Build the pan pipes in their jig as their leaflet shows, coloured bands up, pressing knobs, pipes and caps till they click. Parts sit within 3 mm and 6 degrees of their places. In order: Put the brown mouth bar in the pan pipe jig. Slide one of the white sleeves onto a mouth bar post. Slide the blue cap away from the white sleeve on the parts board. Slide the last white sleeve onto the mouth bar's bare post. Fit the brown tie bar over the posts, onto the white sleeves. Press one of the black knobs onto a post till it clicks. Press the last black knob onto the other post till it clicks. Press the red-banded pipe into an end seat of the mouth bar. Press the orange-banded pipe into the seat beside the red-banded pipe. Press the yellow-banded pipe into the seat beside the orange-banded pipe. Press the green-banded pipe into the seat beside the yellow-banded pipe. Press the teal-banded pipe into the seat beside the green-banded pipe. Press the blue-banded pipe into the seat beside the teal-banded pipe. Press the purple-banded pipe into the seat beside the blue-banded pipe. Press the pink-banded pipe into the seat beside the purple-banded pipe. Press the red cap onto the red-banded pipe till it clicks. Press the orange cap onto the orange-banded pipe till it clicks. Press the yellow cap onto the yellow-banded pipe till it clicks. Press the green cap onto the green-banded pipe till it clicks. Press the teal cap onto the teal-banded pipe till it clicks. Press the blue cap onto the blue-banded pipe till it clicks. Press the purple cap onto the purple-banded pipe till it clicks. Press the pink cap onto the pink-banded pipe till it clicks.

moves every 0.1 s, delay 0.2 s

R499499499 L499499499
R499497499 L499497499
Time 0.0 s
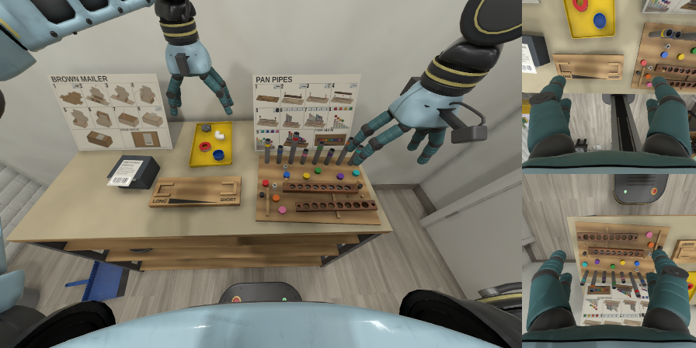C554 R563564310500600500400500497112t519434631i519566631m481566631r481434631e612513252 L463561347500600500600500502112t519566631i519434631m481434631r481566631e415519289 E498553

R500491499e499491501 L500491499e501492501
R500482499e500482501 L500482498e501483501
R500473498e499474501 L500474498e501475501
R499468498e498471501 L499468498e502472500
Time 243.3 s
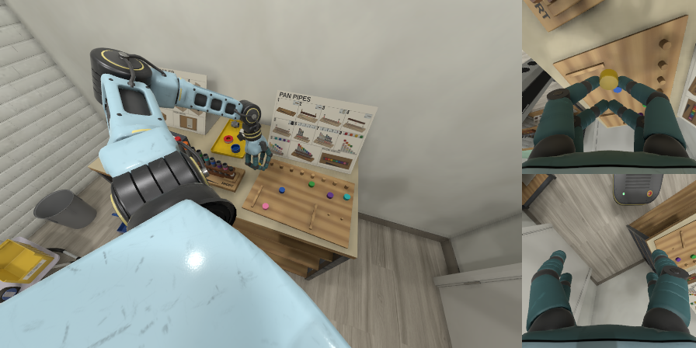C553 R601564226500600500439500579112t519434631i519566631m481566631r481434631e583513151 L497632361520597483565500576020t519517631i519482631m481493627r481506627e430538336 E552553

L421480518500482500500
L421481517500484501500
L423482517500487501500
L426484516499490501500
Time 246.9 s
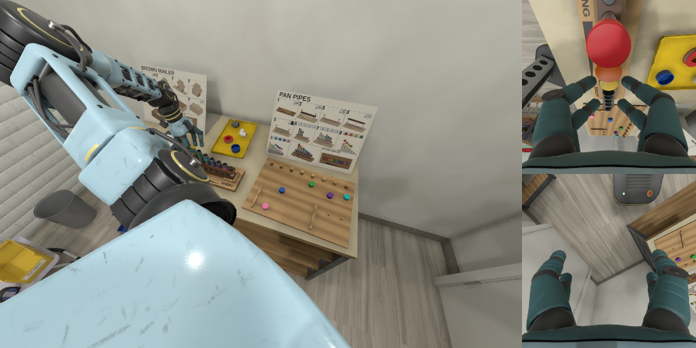C553 R601564226500600500439500579112t519434631i519566631m481566631r481434631e584513151 L432625377524597492533500594033t519524631i519475632m481479630r481522631e419525321 E552553

L499498499500491500500
L499498500500490500500
L500498500500492500500
hold
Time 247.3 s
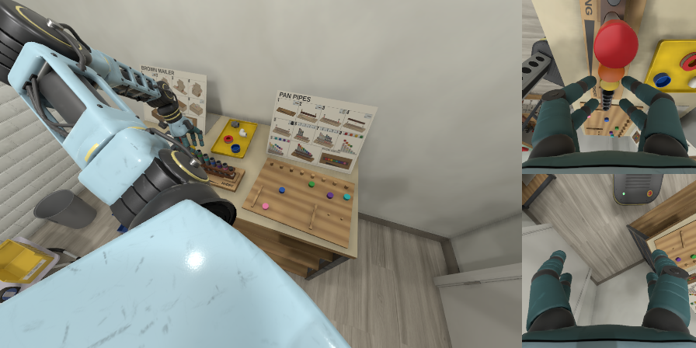C553 R601564226500600500439500579112t519434631i519566631m481566631r481434631e584513151 L432624377525597494525500597033t519524631i519475632m481477631r481524631e419524320 E552553

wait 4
L500499498
hold
L500499498
hold
hold
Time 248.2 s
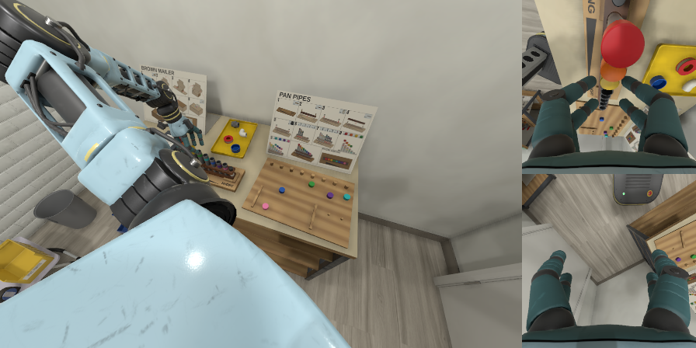C553 R601564226500600500439500579112t519434631i519566631m481566631r481434631e584513151 L432624377525597494521500598033t519524631i519475632m481477631r481524631e419524320 E552553

Lt500492500i500509499m500508500r500492500
Lt500488500i500513499m500511500r500488500
Lt500490500i500510499m500509500r500491500
Lt500492496i500514495m500513495r500487495
Lt500480489i500532482m500526484r500474484
Lt500472483i500543470m500535474r500465474
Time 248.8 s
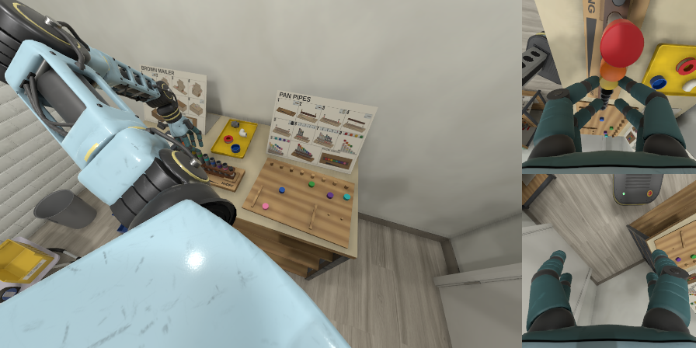C553 R601564226500600500439500579112t519434631i519566631m481566631r481434631e584513151 L432624377525597494521500598021t519518632i519481632m481485631r481515631e419524320 E552553

Lt500471483i500543469m500529477r500470477
Li500543469
Li500543468m500527479r500472478
hold
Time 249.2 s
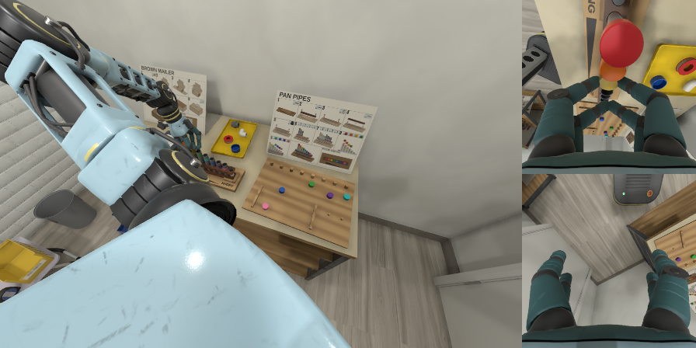C553 R601564226500600500439500579112t519434631i519566631m481566631r481434631e584513151 L432624377525597494521500598018t519516630i519482631m481495625r481505626e419524320 E552553

L500500499
L500503498
L501506498
L501509498
L501512498
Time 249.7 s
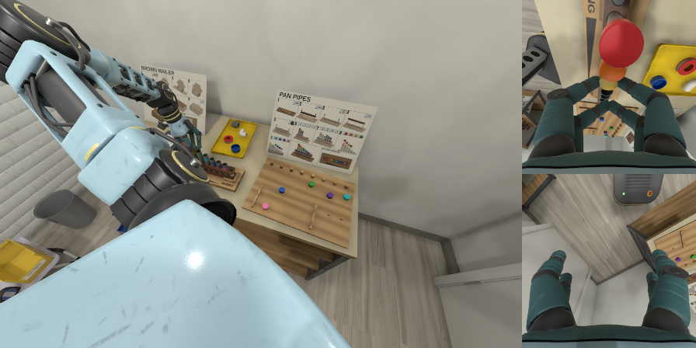C553 R601564226500600500439500579112t519434631i519566631m481566631r481434631e584513151 L432625377525597494521500598018t519516630i519482631m481495626r481505626e419524320 E552553

hold
Li500541470
hold
hold
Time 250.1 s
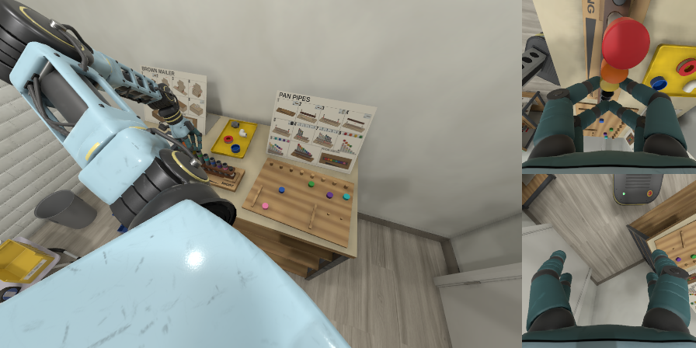C553 R601564226500600500439500579112t519434631i519566631m481566631r481434631e583513152 L432626378524597495521500598017t519518629i519484630m481495626r481505626e419525322 E552553

Le496507499
Le492511497
Le489514495
Le487516493
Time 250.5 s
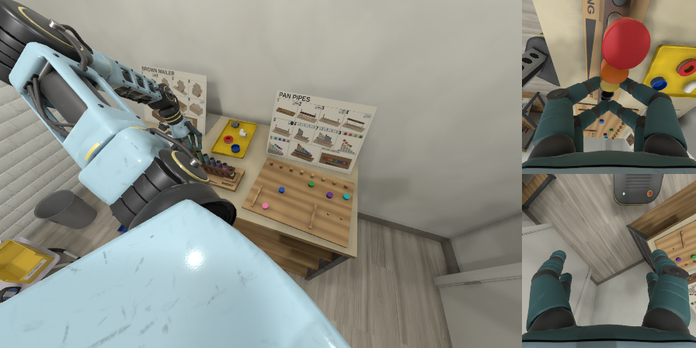C553 R601564226500600500439500579112t519434631i519566631m481566631r481434631e583513152 L432626378524597496521499598017t519518629i519484629m481495626r481505626e418525322 E552553

Lt500477489i500533481m500522485r500478485e487517493
L500504499t500492497i500512495m500508496r500492496
L499500499t500501500i500499500m500499500r500501500
L499498499t500503500i500497500m500497500r500503500
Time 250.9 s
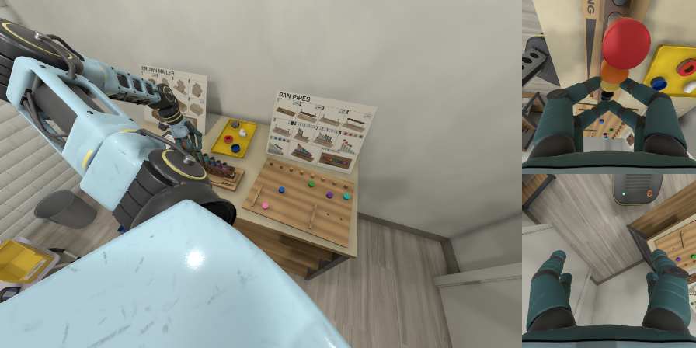C553 R601564226500600500439500579112t519434631i519566631m481566631r481434631e583513152 L432626378524597495521499598018t519518629i519484629m481495626r481505626e414528319 E552553

L499497500t500504500i500495500m500495500r500505500
L500496499t500509501i500491501m500486503r500514503
L500494499t499509501i500491501m500484504r500516504
L500488498t499504501i500494501m500485504r500515504
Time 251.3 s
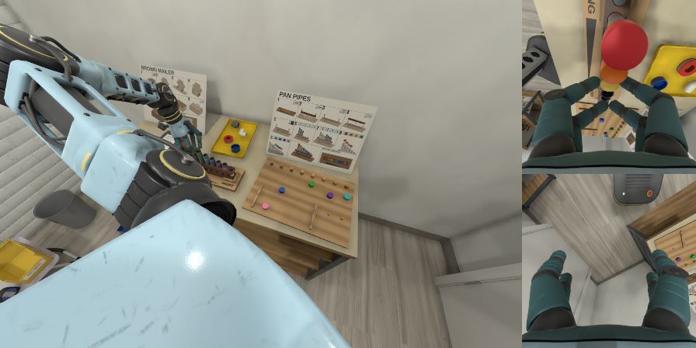C553 R601563226500600500439500579112t519434631i519566631m481566631r481434631e584513151 L432625377525597494521500598029t519523630i519479630m481489627r481511627e414529317 E552553

L502483498i500497501m500490502r500510502
L511484497m500494501r500506501
L525490495500499500500t500499501
L543499492500498500500m500498501
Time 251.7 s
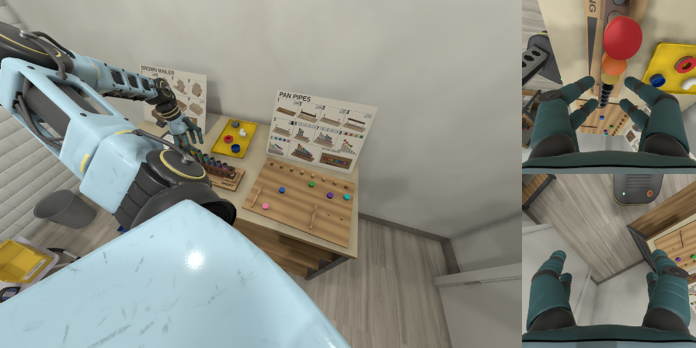C553 R601563226500600500439500579112t519434631i519566631m481566631r481434631e584513151 L434620377525597495521500598039t518528630i519473631m481475630r481525631e414527315 E552553

L559506489500496499500
L569511487500495499500
L574514486500494499500e512504518
L575516486500493499500
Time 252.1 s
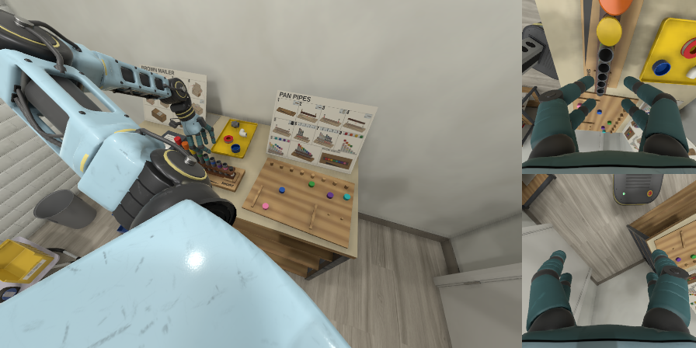C553 R601563226500600500439500579112t519434631i519566631m481566631r481434631e584513151 L452622374525597496517500599039t518527631i519473631m481473631r481527631e417524318 E552553

L575517487500491499500
L574518486500491499500
L574519486501491499500
L574519486501491499500
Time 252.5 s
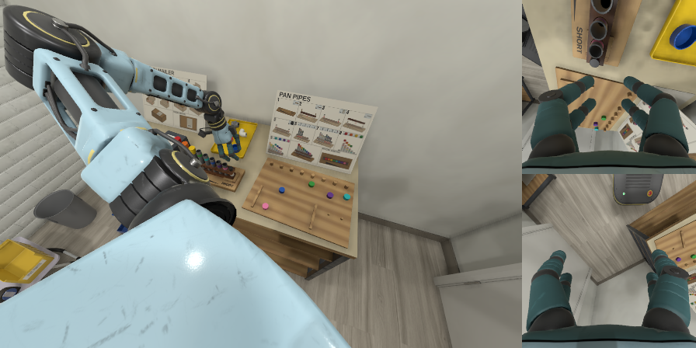C553 R601563226500600500439500579112t519434631i519566631m481566631r481434631e584513151 L475627370525597497509501600038t518527631i519473631m481473631r481527631e421527324 E552553

L574519486501490499500
L574519487501490499500
L574519488501490499500e523594515
L574520489501490499500e537596509
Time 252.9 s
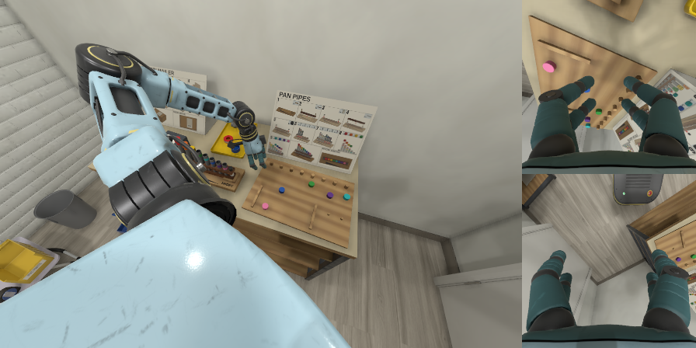C553 R601563226500600500439500579112t519434631i519566631m481566631r481434631e583513151 L501634365525597500498501600038t518527631i519473631m481473631r481527631e427540335 E552553

L575520488501491499500
L576520487501492499500
L575520486501494500500
L572519486502496500500
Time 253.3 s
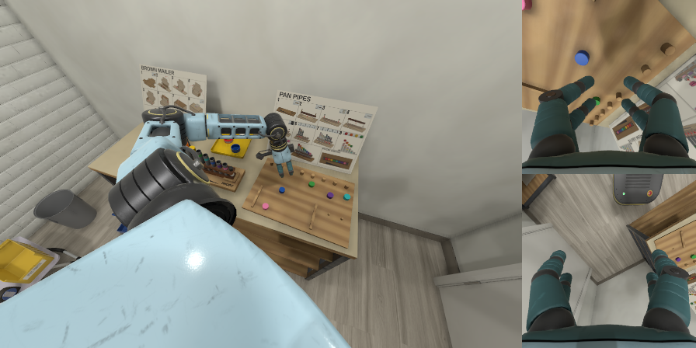C553 R601563226500600500439500579112t519434631i519566631m481566631r481434631e583513151 L531642361526597503485501599038t518527631i519473631m481473631r481527631e444578339 E552553

L566517487502498500500
L552513490
L536509493
L519505496
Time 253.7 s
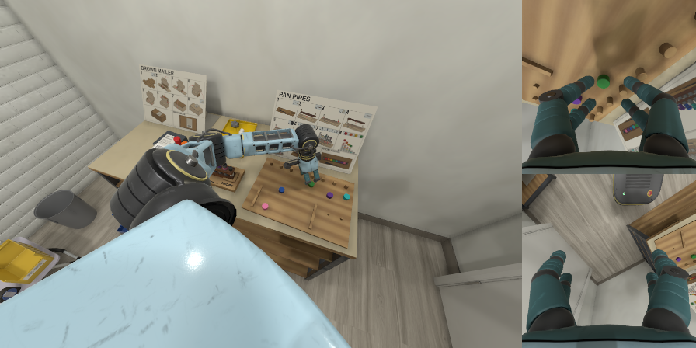C553 R601564226500600500439500579112t519434631i519566631m481566631r481434631e583513151 L554649357525597504482501598038t518527631i519473631m481473631r481527631e465590336 E552553

L508502498
hold
hold
hold
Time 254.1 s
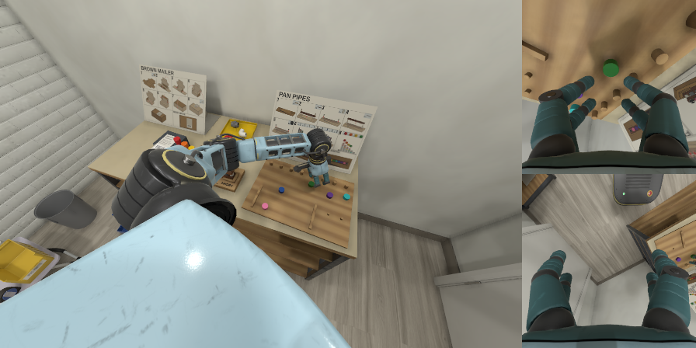C553 R601564226500600500439500579112t519434631i519566631m481566631r481434631e583513151 L559650356525597505482500598038t518527631i519473631m481473631r481527631e470591335 E552553

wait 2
L498500500
hold
L498500500
hold
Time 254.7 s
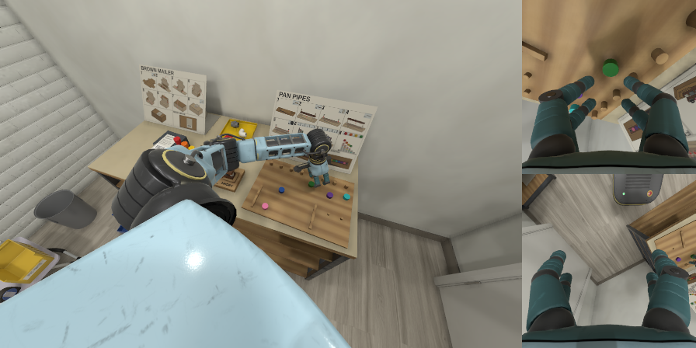C553 R601564226500600500439500579112t519434631i519566631m481566631r481434631e583513151 L559650356525597505482500598038t518527631i519473631m481473631r481527631e470591335 E552553

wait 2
L500509500500499500500t500497499i500504499m500504499r500497499
L500518501t500490497i500514496m500514496r500487497
L500520501t500496499i500506499m500506499r500495499
L499515501t500490497i500515496m500515496r500485496
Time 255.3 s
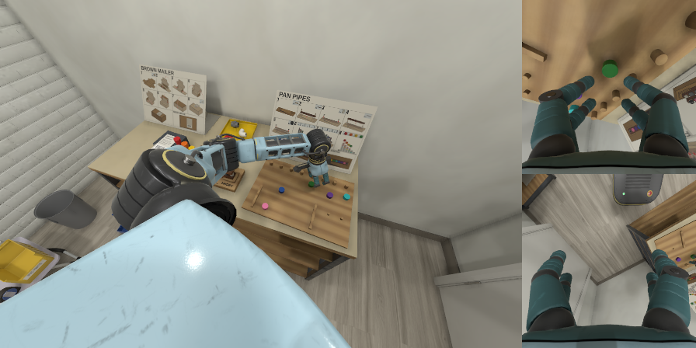C553 R601564226500600500439500579112t519434631i519566631m481566631r481434631e583513151 L559652357525597505481500598035t518526631i519474631m481474631r481526630e471592335 E552553

L499508500t500504502i500495502m500495502r500504502
hold
Li500492503
Li500495501r500505501
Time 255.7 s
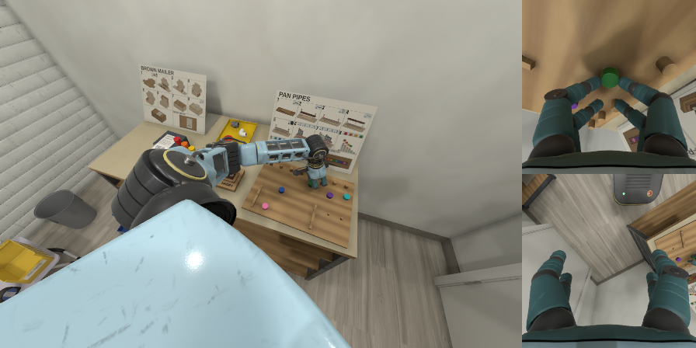C553 R601564226500600500439500579112t519434631i519566631m481566631r481434631e583513151 L559657357525597505481500598024t518521630i519481630m481483629r481517629e472593334 E552553

Li500498500
hold
L499499499i500501500
hold
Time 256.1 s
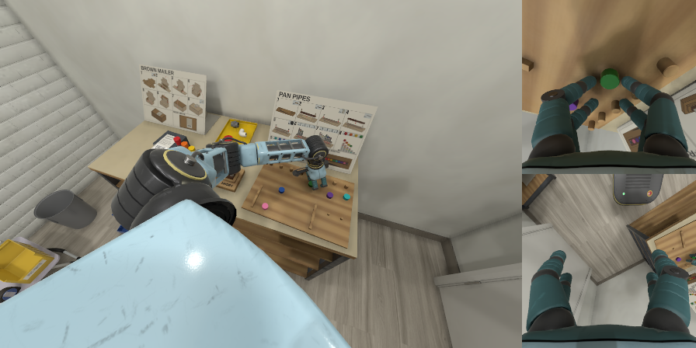C553 R601564226500600500439500579112t519434631i519566631m481566631r481434631e583513151 L559657357525597505481500598033t518524631i519475631m481476631r481524631e472593334 E552553

L500499499
hold
hold
L499499499
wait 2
L499500500t500494500i500505500m500505500r500495500
L499501501
Lt500494500i500505500m500505500
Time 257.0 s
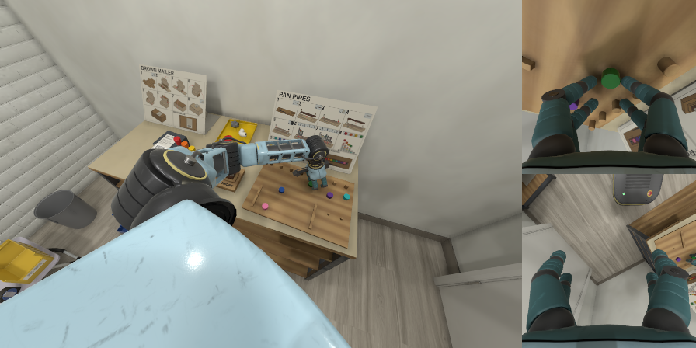C553 R601564226500600500439500579112t519434631i519566631m481566631r481434631e583513151 L559657357525597505481500598032t518524631i519476631m481476631r481524631e472593334 E552553

Lt500495500i500505500m500505500r500495500
Lt500499500i500501500m500505500r500495500
Lt500497499i500504499m500503499r500497499
L499499499t500493497i500510496m500507497r500493497
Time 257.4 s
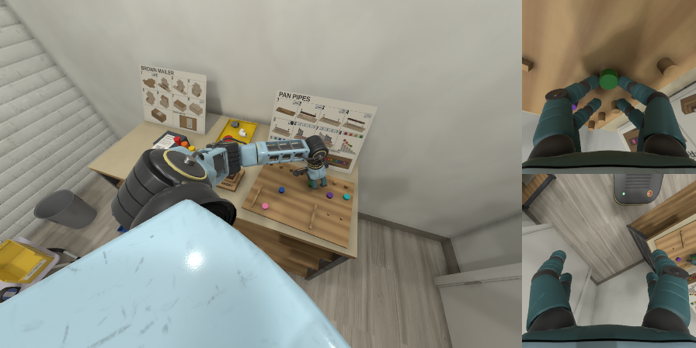C553 R601564226500600500439500579112t519434631i519566631m481566631r481434631e583513151 L559657357525597505481500598023t518519632i519480632m481481631r481519631e472593334 E552553

L499496499t500489496i500516494m500511495r500489495
L497488500i500516494m500511495r500489496
L493479501t500489496i500517494
L478471503500502500500m500504499
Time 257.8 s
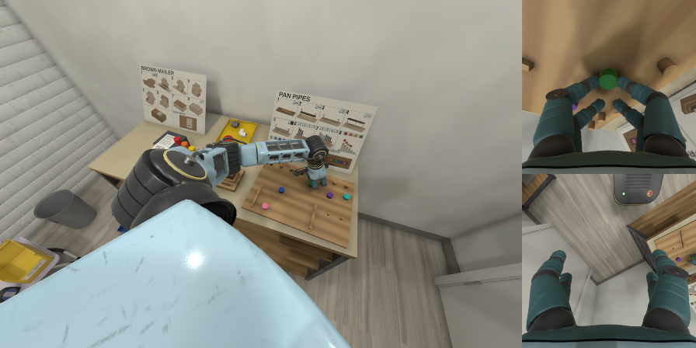C553 R601564226500600500439500579112t519434631i519566631m481566631r481434631e583513151 L559657357525597505481500598020t518517631i519481631m481490628r481510628e471593334 E552553

L461467505500504500500
L445467507500506500500i500516494
L434470508499508500500
L429473509499510501500
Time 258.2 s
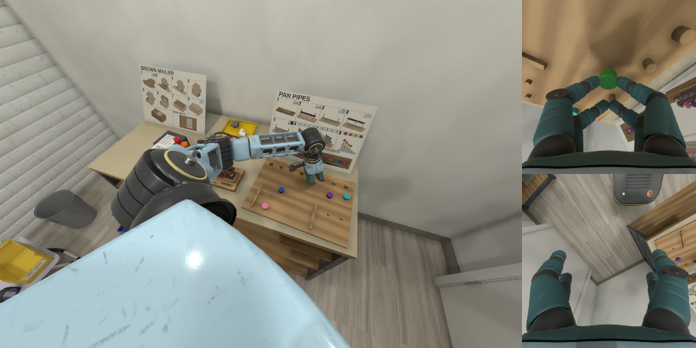C553 R601564226500600500439500579112t519434631i519566631m481566631r481434631e583513151 L552648358526596505483499598020t518517631i519481631m481493627r481507627e464590337 E552553

L427475509499511501500
L426477509499512501500
L426478509499513501500
L426479509499514501500
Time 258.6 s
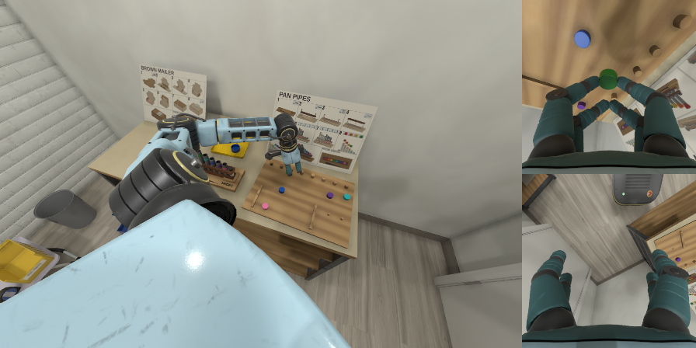C553 R601563226500600500439500579112t519434631i519566631m481566631r481434631e583513151 L529639361526596502493499600020t518517631i519481631m481494627r481507627e442575339 E552553

L426479509499514500500e478408482
L426480510500514500500
L425480511500513500500
L423482512500512500500
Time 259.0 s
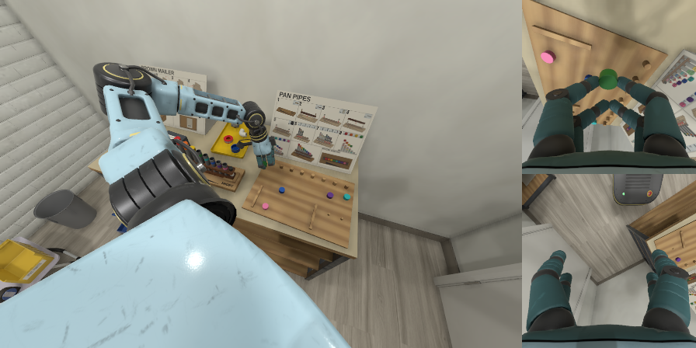C553 R601563226500600500439500579112t519434631i519566631m481566631r481434631e583513151 L504632364526597498510500600020t518517631i519481631m481494627r481507627e428543336 E552553

L423483511500511500500
L423484510500510501500
L424485510500509501500
L427487509499506501500
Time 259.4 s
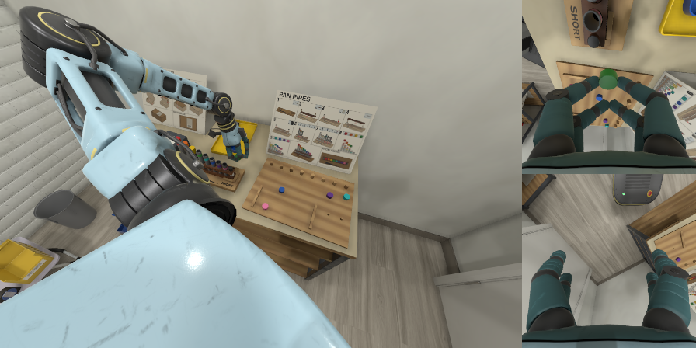C553 R601564226500600500439500579112t519434631i519566631m481566631r481434631e583513151 L474625369526596494526499597020t518517631i519481631m481494627r481507627e421525323 E552553

L432489508499504500500
L446493506
L461497504
L479499502
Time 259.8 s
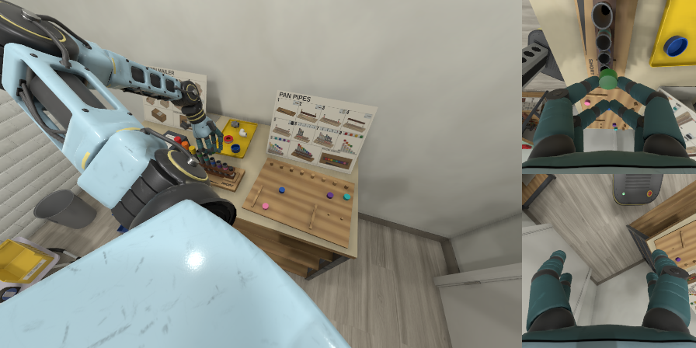C553 R601564226500600500439500579112t519434631i519566631m481566631r481434631e584513151 L449620372525596491533500595020t518517631i519481631m481494627r481507627e416523317 E552553

hold
hold
hold
L493501503t500488496i500522491m500507497r500493497
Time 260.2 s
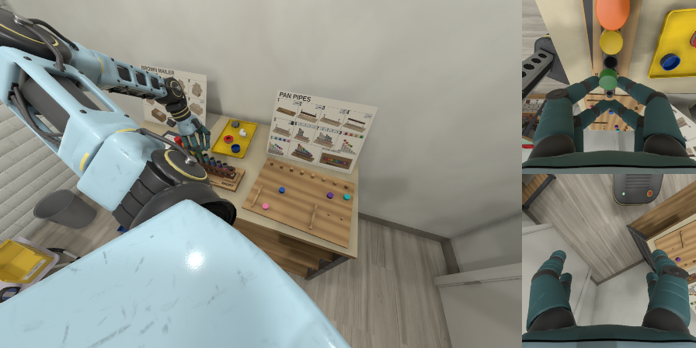C553 R601564226500600500439500579112t519434631i519566631m481566631r481434631e584513151 L442620373525596491533500594020t518517631i519481631m481494627r481507627e416524316 E552553

L488503506t500478490i500534481m500519488r500481488
L489505505t500471484i500544470m500529478r500471479
L494507502r500472479
L498508500t500470483i500544469m500528478r500471478
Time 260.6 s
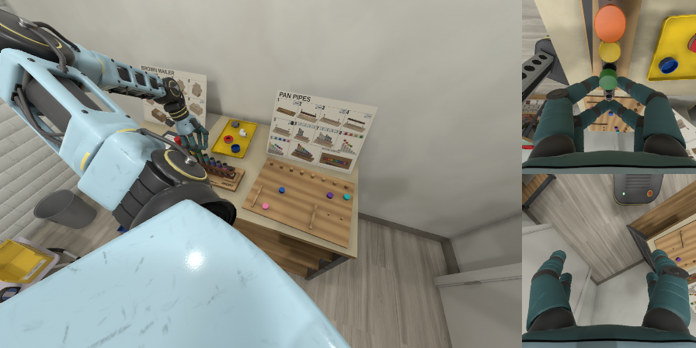C553 R601564226500600500439500579112t519434631i519566631m481566631r481434631e584513151 L440621375525596491533500594018t518516631i519482631m481495627r481506627e415525317 E552553

L499509499501500501500t500471484r500472479
L500510499
L500512499
L500512499
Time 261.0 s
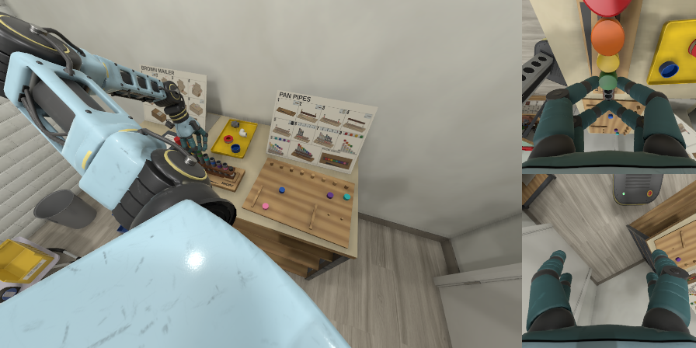C553 R601564226500600500439500579112t519434631i519566631m481566631r481434631e584513151 L439624375524597491533500594018t518515630i519482631m481496626r481505626e416526318 E552553

L500512498
L500510498
hold
hold
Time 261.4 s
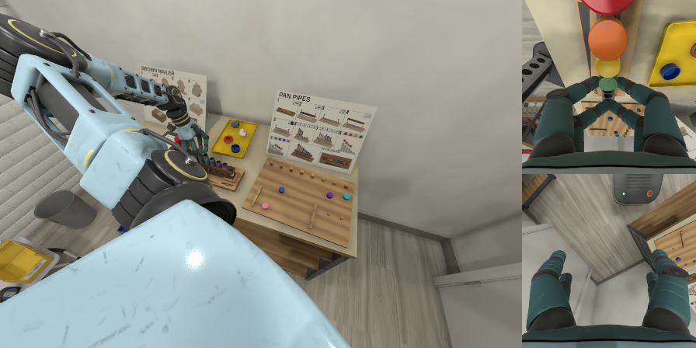C553 R601564226500600500439500579112t519434631i519566631m481566631r481434631e583513152 L439627376524597492533499594017t518515630i519482631m481496626r481505626e416528320 E552553

hold
L500510499t501469482i500545468m500530476r500470477
L500511499
L500511499
